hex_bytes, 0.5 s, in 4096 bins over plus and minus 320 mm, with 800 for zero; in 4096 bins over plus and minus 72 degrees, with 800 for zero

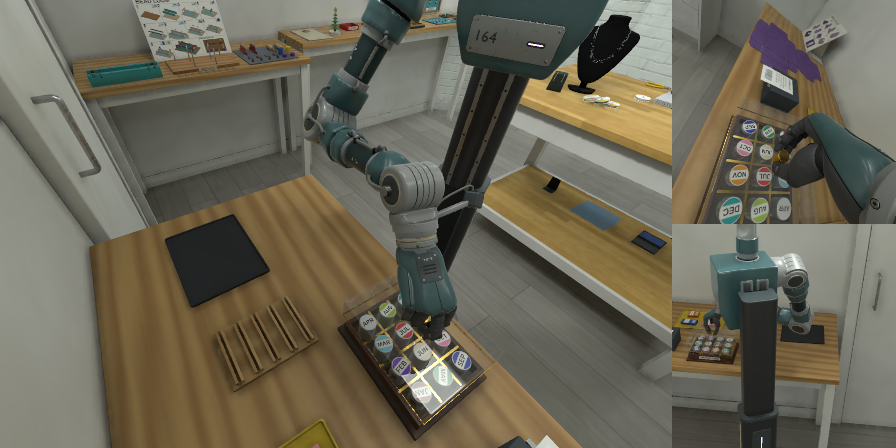R 161 463 265, 2 100 -1, 24 -1 -97, 13, tips 15 30 124, 24 58 126, 6 60 125, -10 40 59, -20 38 54. Base. Camera 586, 2 69 72, 100 -4 0

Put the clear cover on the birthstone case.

8007FF84E800800800FFF800800800800800800800800800800800800800800800800800800
